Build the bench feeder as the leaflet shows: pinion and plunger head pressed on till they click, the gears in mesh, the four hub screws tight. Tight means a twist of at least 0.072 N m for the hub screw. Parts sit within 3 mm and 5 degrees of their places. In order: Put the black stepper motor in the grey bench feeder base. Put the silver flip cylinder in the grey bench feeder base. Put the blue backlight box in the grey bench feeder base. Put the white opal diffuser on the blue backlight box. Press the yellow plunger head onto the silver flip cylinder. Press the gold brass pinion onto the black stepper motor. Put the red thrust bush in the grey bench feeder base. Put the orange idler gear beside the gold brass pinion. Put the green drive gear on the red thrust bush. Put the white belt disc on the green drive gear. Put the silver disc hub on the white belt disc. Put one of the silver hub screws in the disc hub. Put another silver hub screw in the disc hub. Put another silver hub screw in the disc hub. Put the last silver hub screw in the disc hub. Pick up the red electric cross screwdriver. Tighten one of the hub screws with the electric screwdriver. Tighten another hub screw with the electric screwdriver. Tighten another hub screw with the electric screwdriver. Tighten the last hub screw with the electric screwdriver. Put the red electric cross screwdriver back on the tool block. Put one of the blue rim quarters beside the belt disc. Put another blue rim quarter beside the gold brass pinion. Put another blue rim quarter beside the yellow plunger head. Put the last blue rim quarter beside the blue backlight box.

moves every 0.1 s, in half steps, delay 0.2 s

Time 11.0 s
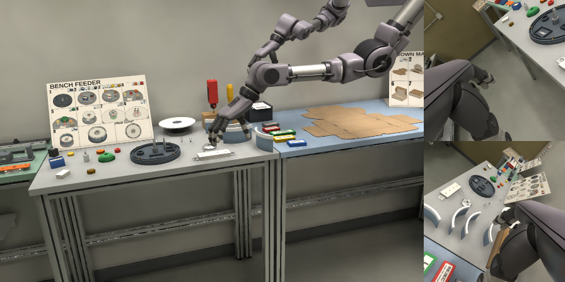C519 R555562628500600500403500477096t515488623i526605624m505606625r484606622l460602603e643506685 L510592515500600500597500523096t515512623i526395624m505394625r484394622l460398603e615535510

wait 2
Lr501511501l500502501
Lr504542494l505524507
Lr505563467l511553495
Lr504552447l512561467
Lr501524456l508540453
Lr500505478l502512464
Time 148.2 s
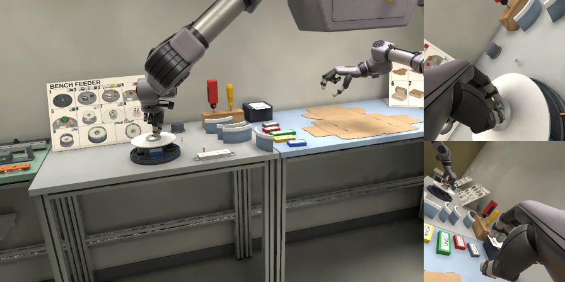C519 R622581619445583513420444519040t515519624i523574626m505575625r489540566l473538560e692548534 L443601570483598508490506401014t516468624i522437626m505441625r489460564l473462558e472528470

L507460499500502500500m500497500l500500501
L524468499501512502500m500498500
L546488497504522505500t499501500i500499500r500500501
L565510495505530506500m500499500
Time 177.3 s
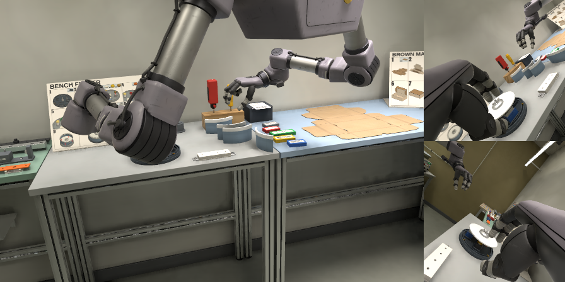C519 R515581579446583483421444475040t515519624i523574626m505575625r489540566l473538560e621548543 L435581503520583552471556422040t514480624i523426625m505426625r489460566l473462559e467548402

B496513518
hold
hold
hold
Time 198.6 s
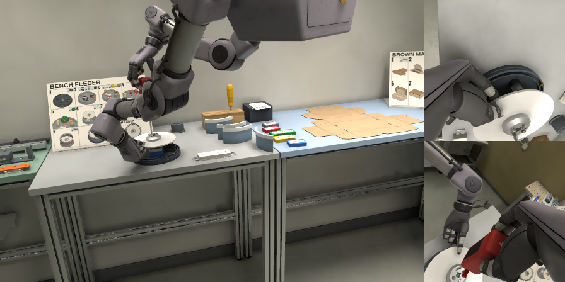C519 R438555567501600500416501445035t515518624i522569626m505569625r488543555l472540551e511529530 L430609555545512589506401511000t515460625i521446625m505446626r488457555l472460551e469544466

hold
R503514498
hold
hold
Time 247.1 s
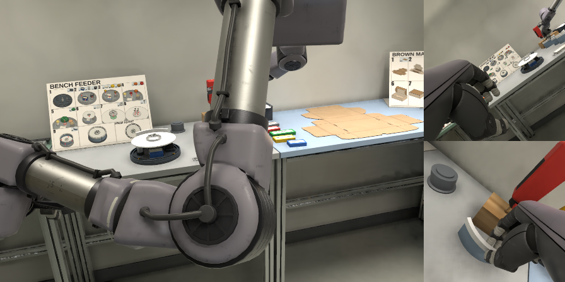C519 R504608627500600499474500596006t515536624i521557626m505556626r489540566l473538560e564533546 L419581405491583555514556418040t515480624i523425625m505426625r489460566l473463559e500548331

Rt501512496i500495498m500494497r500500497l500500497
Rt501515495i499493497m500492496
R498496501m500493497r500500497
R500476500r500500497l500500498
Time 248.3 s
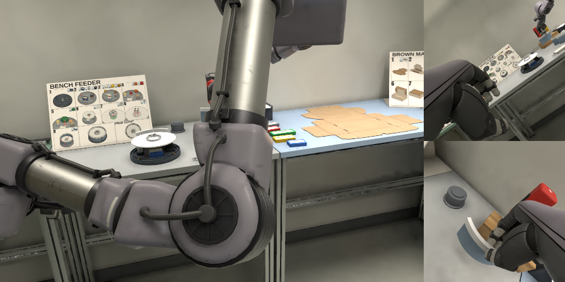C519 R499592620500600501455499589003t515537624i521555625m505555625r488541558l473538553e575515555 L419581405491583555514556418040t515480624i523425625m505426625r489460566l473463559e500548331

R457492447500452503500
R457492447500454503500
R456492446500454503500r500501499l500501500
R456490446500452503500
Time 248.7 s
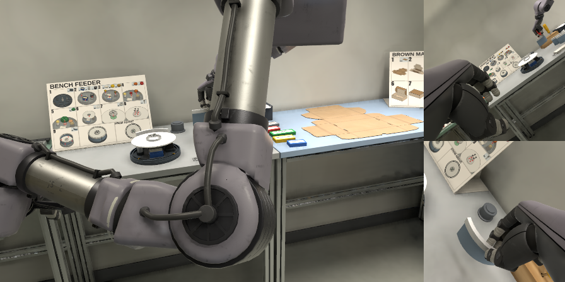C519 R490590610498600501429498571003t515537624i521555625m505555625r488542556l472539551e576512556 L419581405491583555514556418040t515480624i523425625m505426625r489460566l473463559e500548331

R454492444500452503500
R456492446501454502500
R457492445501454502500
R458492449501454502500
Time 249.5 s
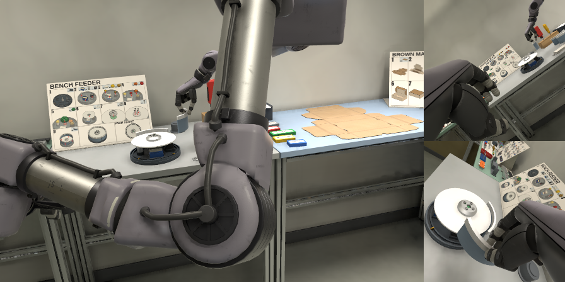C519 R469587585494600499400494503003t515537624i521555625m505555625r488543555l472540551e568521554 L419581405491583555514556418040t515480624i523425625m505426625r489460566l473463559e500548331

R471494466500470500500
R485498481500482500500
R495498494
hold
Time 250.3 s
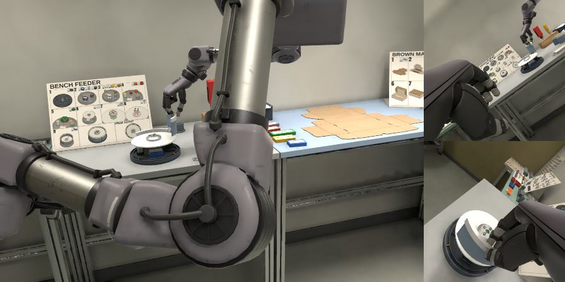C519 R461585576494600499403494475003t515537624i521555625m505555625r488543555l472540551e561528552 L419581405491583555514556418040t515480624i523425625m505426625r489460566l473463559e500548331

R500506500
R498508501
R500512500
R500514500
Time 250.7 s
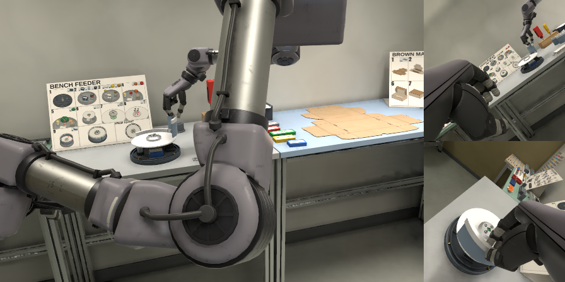C519 R462587576496600499403496476003t515537624i521555625m505555625r488543555l472540551e560530550 L419581405491583555514556418040t515480624i523425625m505426625r489460566l473463559e500548331

R500518500
R500526500
R500536500
R500544500
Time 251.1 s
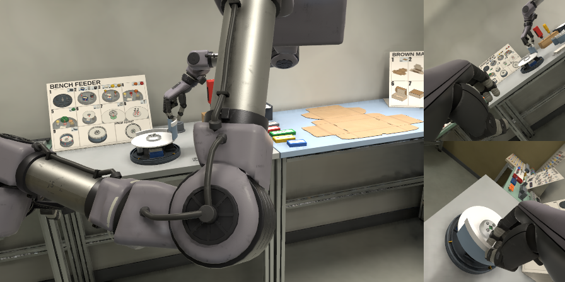C519 R462591576496600499403496476003t515537624i521555625m505555625r488543555l472540551e558533548 L419581405491583555514556418040t515480624i523425625m505426625r489460566l473463559e500548331

R500548500
R500540500
R500528500
R500518500
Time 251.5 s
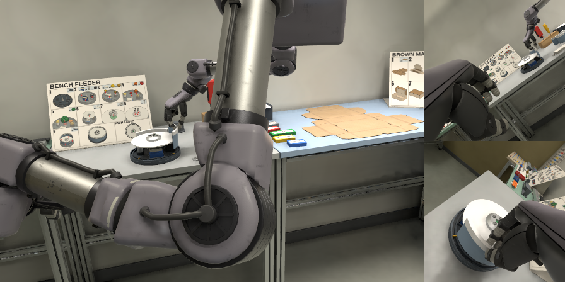C519 R462599576496600499403495476003t515538624i521555625m505555625r488543555l472540551e555537545 L419581405491583555514556418040t515480624i523425625m505426625r489460566l473463559e500548331

R500512500
R500508500
hold
hold
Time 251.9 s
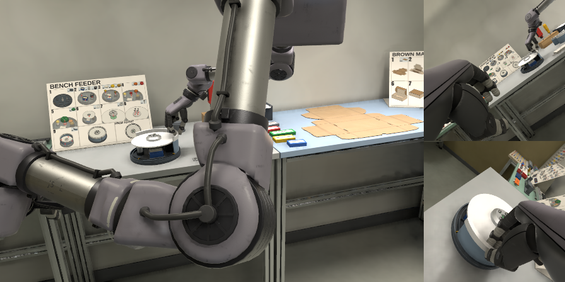C519 R462604576496600499403496476003t515537624i521555625m505555625r488543555l472540551e553540542 L419581405491583555514556418040t515480624i523425625m505426625r489460566l473463559e500548331

Rt502510497i500494498m500494497
Rt501503499i500498499m500498499
Rt500499500i500501500m500501500
hold
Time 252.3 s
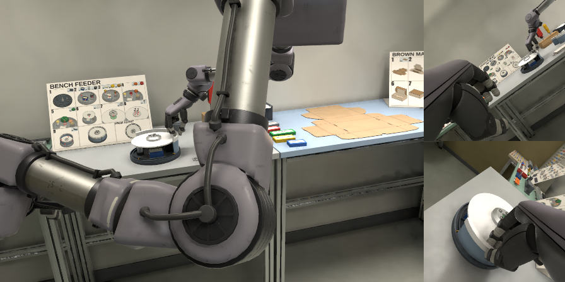C519 R462605576496600499403496476003t515537624i521556625m505555625r488543555l472540551e553540542 L419581405491583555514556418040t515480624i523425625m505426625r489460566l473463559e500548331

Ri500501500m500501500
Rt500499500i500501500m500501500
Rt500497500i500503500m500503500
Rt500494500i501506500m500506500r500499503l500499502
Rr500499505l500499504
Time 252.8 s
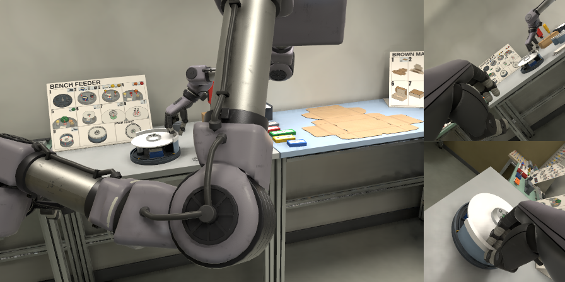C519 R462605576496600499403496476007t515535624i521558625m505557626r488543555l472540551e553540542 L419581405491583555514556418040t515480624i523425625m505426625r489460566l473463559e500548331

Rt500497500r500499505l500499504
Rr500499506l500499505
Rr500499505
R501496502r500499505l500499503
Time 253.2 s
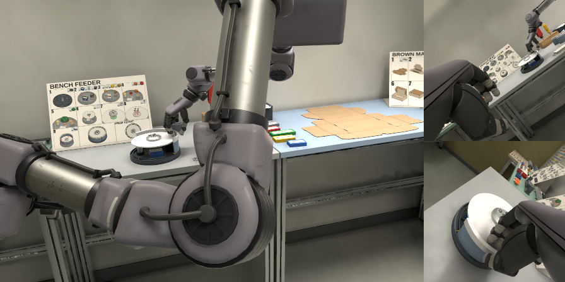C519 R462604576496600499403496476018t515530624i522563625m505563626r488541560l473539555e553540542 L419581405491583555514556418040t515480624i523425625m505426625r489460566l473463559e500548331

R501478502l500499502
R505458504500498500500
R521458507502486499500
R537470509502472499500i500501500m500501500
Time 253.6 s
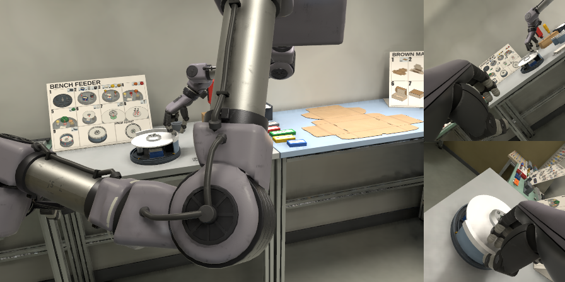C519 R462600576496600499403496475018t515530624i522563625m505563626r489540566l473538559e556537545 L419581405491583555514556418040t515480624i523425625m505426625r489460566l473463559e500548331

R551486514500460500500
R562498518499452498500t500499500i500501500m500501500
R568504519500450497500
R566506517500450500500i500501500m500501500
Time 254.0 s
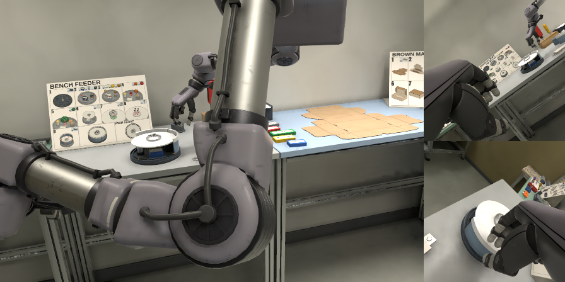C519 R471596578496600500411497454019t515530624i522564625m505564626r489540566l473538559e560529551 L419581405491583555514556418040t515480624i523425625m505426625r489460566l473463559e500548331

R568506519500448500500t500499500
R568504519500450497500t500499500i500501500m500501500
R568506519500450497500
R569508517500448497500
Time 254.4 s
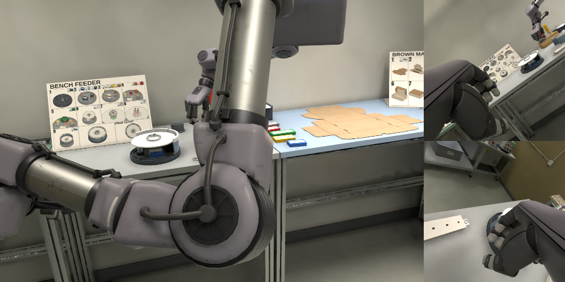C519 R485597582497600499435497424021t515529624i522565625m505565626r489540566l473538559e560524555 L419581405491583555514556418040t515480624i523425625m505426625r489460566l473463559e500548331

R568506516500448497500
R569506517500448497500
R568506519502450499500
R569508517502450499500
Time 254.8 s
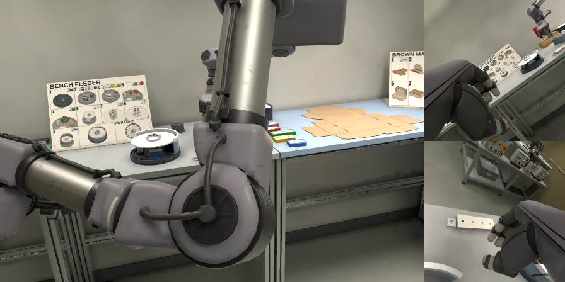C519 R502598586498600499472499404022t515528624i522566625m505565626r489540566l473538559e557523556 L419581405491583555514556418040t515480624i523425625m505426625r489460566l473463559e500548331

R569508517500448497500
R568508516500448497500
R557506514500456497500
R547504512502466496500
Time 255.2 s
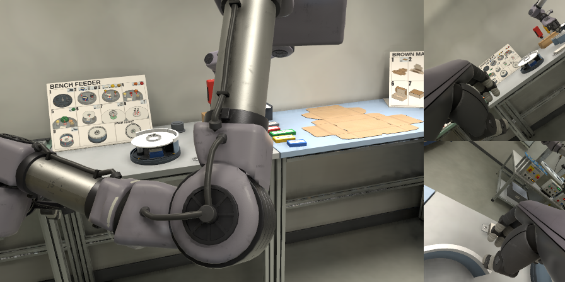C519 R517599590498600499510499401022t515528624i522566625m505565626r489540566l473538559e557523556 L419581405491583555514556418040t515480624i523425625m505426625r489460566l473463559e500548331

R525502506502480499500
hold
hold
hold
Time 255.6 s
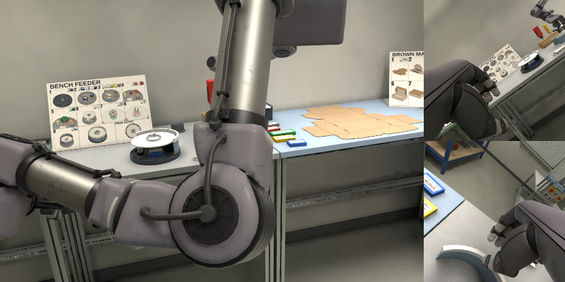C519 R523600592499600500526500404022t515528624i522566625m505565626r489540566l473538559e559523555 L419581405491583555514556418040t515480624i523425625m505426625r489460566l473463559e500548331

R503516500
R505532504500498500500t500502500i500498500m500498500
R504536502t500503499m500498499
R500530500t501508498i500496499m500495498r500500498l500500499
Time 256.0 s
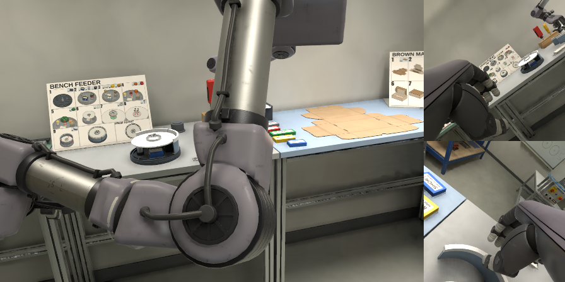C519 R524603592499600500527500404022t515528624i522565625m505565626r489540566l473538559e556526554 L419581405491583555514556418040t515480624i523425625m505426625r489460566l473463559e500548331

R500518500502500499500t500501500i500499500m500499500r500499500l500500501
Rt500504499i500497499m500497499r500500499l500500499
Rt500507498i500496499m500496499r500501498l500500498
Rt500499501i500499500m500499500r500500501l500500501
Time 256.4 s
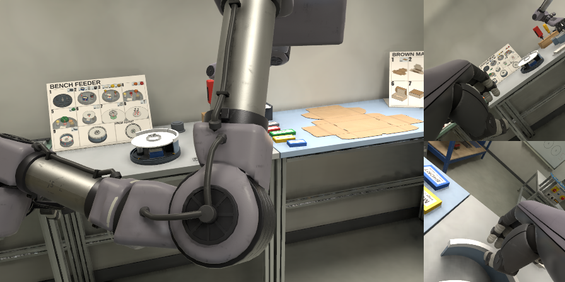C519 R524607592500600500527500404014t515533623i522563625m505562625r489540565l473538559e553529552 L419581405491583555514556418040t515480624i523425625m505426625r489460566l473463559e500548331

Rt500499502i500498501m500497501l500500501
Rt500498502i500498501m500498501
Rt500503500i500496500m500496500
Rt500505500i499495500m500495500
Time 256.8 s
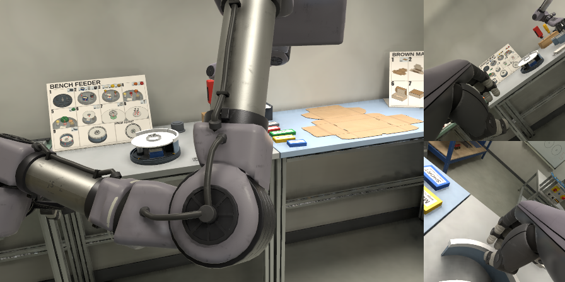C519 R524607592500600500527500404011t515533624i522560625m505559625r489540566l473538559e553529552 L419581405491583555514556418040t515480624i523425625m505426625r489460566l473463559e500548331

Rt500505500i500495500
Rt500502500i500495500m500496500
Rt500503499i500498499m500499499
Rt501508497i500497498m500497498r500501498l500500499
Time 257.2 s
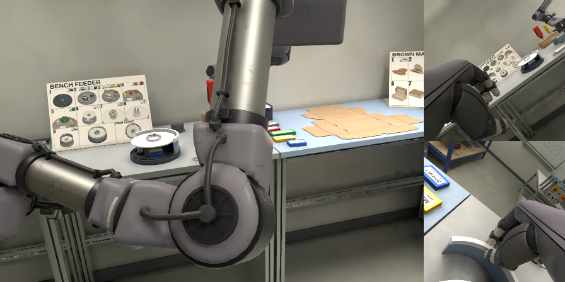C519 R524607592500600500527500404003t515536625i521555626m505555626r489540566l473538559e553529552 L419581405491583555514556418040t515480624i523425625m505426625r489460566l473463559e500548331

Rt501515495i500495498m500495497r500500497l500500497
R500496500t501515494i499493497m500494497
R498472501t501514495r500500497
R498446501i499492497m500493497r500500497l500500498
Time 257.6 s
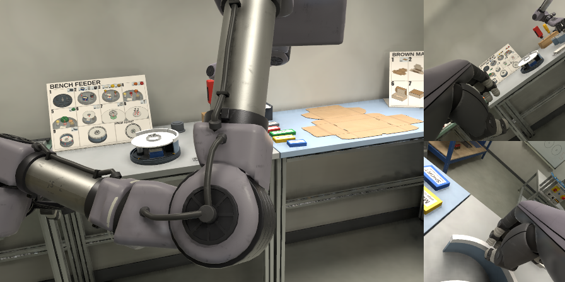C519 R524607592500600500527500404002t515538624i521555625m505554625r489540564l473538558e553529552 L419581405491583555514556418040t515480624i523425625m505426625r489460566l473463559e500548331

R493426501l500500498
R482420496500502500500r500500497l500500498
R464434490497514500500m500494497l500501498
R448452485496526501500
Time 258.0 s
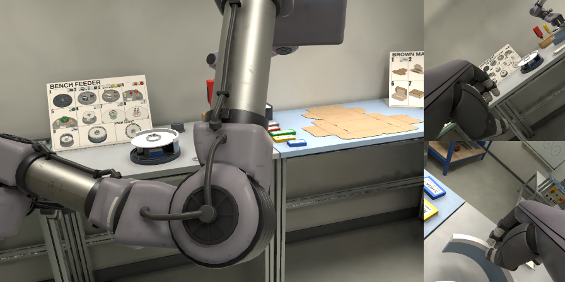C519 R523595592500600501527501404001t515538624i521555625m505554625r489540561l473538555e560521557 L419581405491583555514556418040t515480624i523425625m505426625r489460566l473463559e500548331

R431470483498532501500r500501497l500501498
R418482480498536501500
R413490476498536501500
R410492476498538501500r500501499l500501498
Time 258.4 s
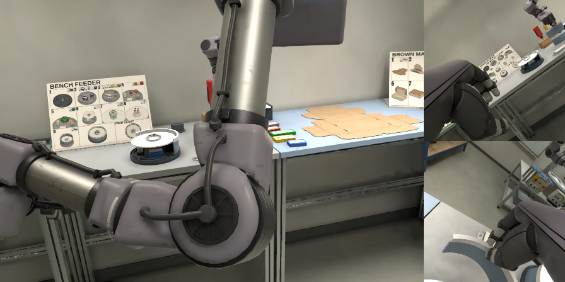C519 R508585588500600500505500400001t515538624i521555625m505554625r488541557l473539553e558516559 L419581405491583555514556418040t515480624i523425625m505426625r489460566l473463559e500548331

R408494475498538501500
R409494477500536503500
R409494477500536503500r500501499l500501500
R412492477498536501500
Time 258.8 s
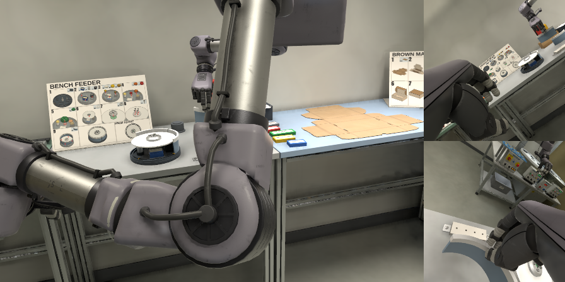C519 R488584583499600499476499403001t515538624i521555625m505554625r488542556l472540551e550523557 L419581405491583555514556418040t515480624i523425625m505426625r489460566l473463559e500548331

R410492476500538500500
R410494476501538502500
R409494477500538503500
R412494477500536503500
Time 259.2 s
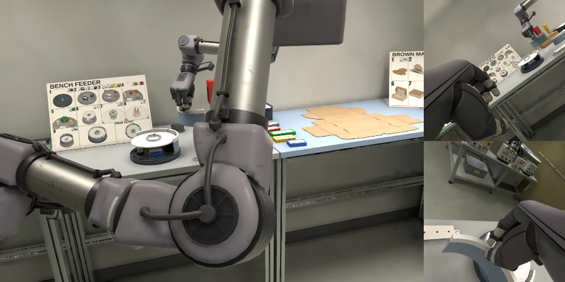C519 R468582578499600499450498413001t515538624i521555625m505554625r488543555l472540551e541529553 L419581405491583555514556418040t515480624i523425625m505426625r489460566l473463559e500548331

R412494477501536502500
R410494476500536500500
R410494476500536500500
R409494477501538502500
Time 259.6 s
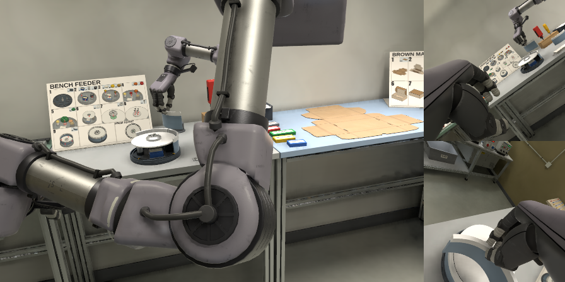C519 R448581573498600498428498431001t515538624i521555625m505554625r488543555l472540551e529535546 L419581405491583555514556418040t515480624i523425625m505426625r489460566l473463559e500548331

R408494475501538502500
R413494476501536502500
R417500478501536502500
R427510481501534502500
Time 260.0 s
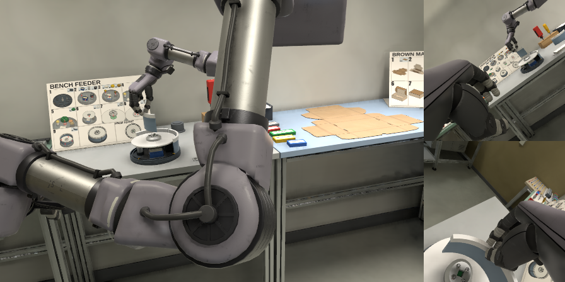C519 R430580568498600498413497450001t515538624i521555625m505554625r488543555l472540551e519538539 L419581405491583555514556418040t515480624i523425625m505426625r489460566l473463559e500548331

R452524487501520502500
R481534495
R497524500
R500510500
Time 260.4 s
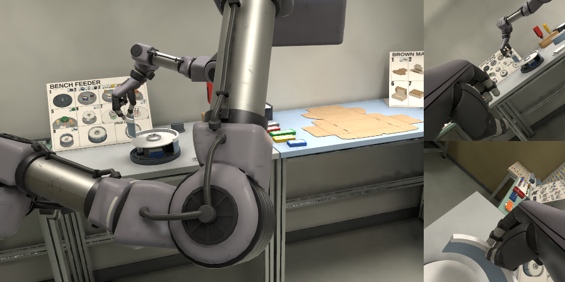C519 R417583565497600498405496468001t515538624i521555625m505554625r488543555l472540551e507539531 L419581405491583555514556418040t515480624i523425625m505426625r489460566l473463559e500548331

hold
hold
R503504500
R504508502
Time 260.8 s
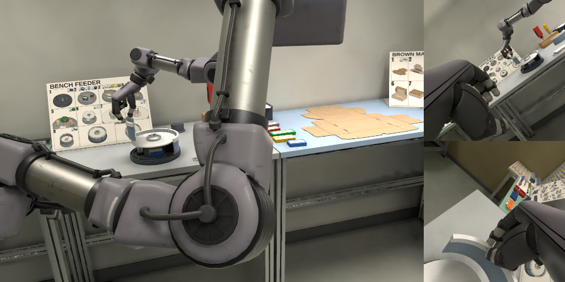C519 R417585565496600499405496468001t515538624i521555625m505554625r488543555l472540551e506539530 L419581405491583555514556418040t515480624i523425625m505426625r489460566l473463559e500548331

R504510502500498500500
R501508502
R498508501
R499510498
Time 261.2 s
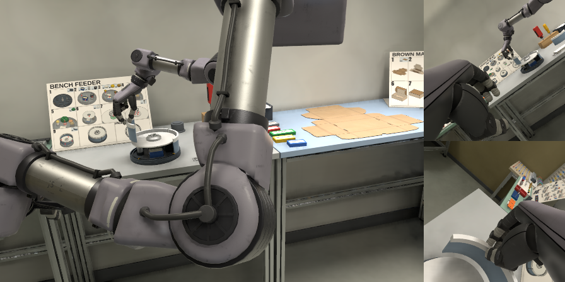C519 R417587565497600499406496467001t515538624i521555625m505554625r488543555l472540551e507540530 L419581405491583555514556418040t515480624i523425625m505426625r489460566l473463559e500548331

R499514498
R500520500
R500526500
R500536500
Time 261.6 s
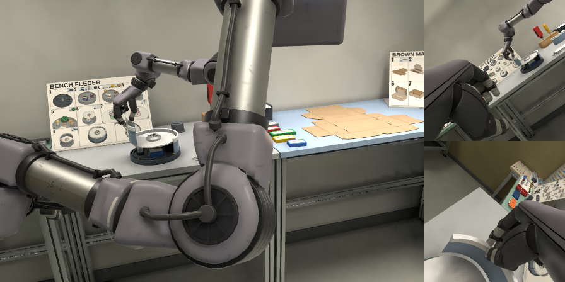C519 R417590565497600499406496467001t515538624i521555625m505554625r488543555l472540551e506540529 L419581405491583555514556418040t515480624i523425625m505426625r489460566l473463559e500548331

R500544500
R500548500
R500540500t502513496i499492497
R500526500
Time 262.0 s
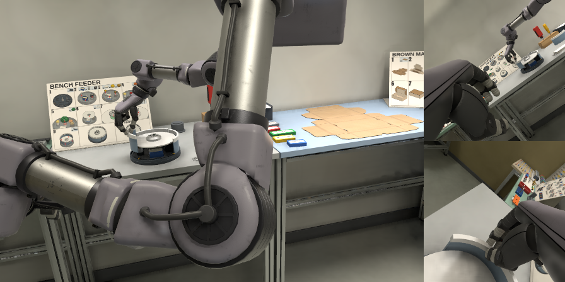C519 R417598565497600499406496467001t515538624i521555625m505554625r488543555l472540551e504539528 L419581405491583555514556418040t515480624i523425625m505426625r489460566l473463559e500548331

R500518500
R500514500
R500508500
hold
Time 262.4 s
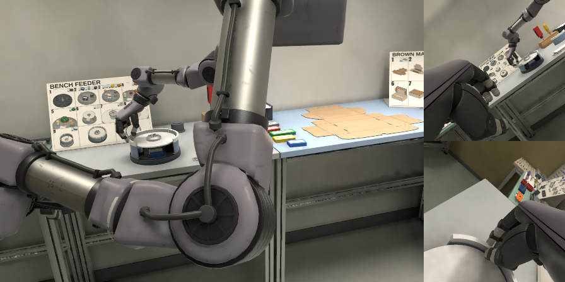C519 R417604565497600499406496467001t515538624i521555625m505554625r488543555l472540551e502538527 L419581405491583555514556418040t515480624i523425625m505426625r489460566l473463559e500548331

hold
Rt501510497i499494498m500496498
Rt500503499i500498499m500498499
Rt500499500i500501500m500501500
hold
Rt500499500i500501500m500501500
Rt500499500i500501500m500501500
Rt500497500i500503500m500503500
Rt500493500i501506500m500507500r500499503l500499502
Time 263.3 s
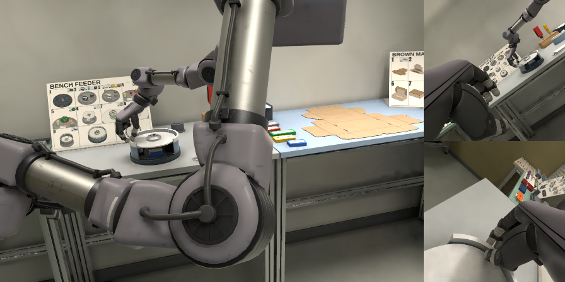C519 R417604565496600499406496467005t515536624i521557625m505555625r488543555l472540551e502538527 L419581405491583555514556418040t515480624i523425625m505426625r489460566l473463559e500548331

Rt500492500m500507500r500499505l501498505
Rt500492500r500499505l501497506
Rr500499506l500498505
Rr500499505l500499504
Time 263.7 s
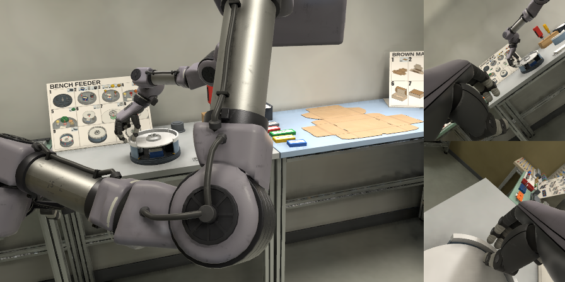C519 R417605565496600499406496467018t515529624i522563625m505563625r488541560l473538555e502538527 L419581405491583555514556418040t515480624i523425625m505426625r489460566l473463559e500548331

R500496500r500499505
R500474500
R501450502t500502500
R512440506502502499500t500503500
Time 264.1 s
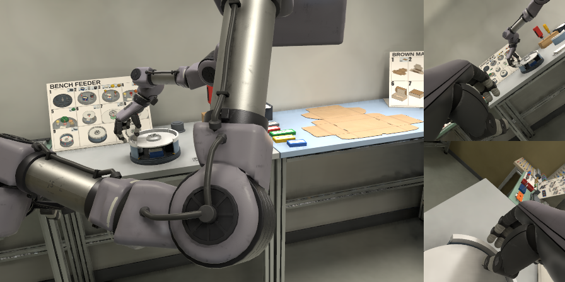C519 R417602565496600499406496467022t515526624i522563625m505563625r489540566l473537559e503539528 L419581405491583555514556418040t515480624i523425625m505426625r489460566l473463559e500548331

R526442510500508500500t500503500i500501500
R543462517499520498500
R558484523499532498500m500501500
R569500527497536500500
